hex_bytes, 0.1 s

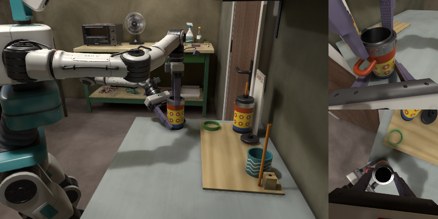R 46 358 986, 0 100 0, 9 0 -100, 75. L 51 471 982, 57 58 -59, -72 0 -69, 73. Camera 489, 0 38 93, 100 1 0

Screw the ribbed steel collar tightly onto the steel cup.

8008008007FF7FE8B070080080080080080080079D
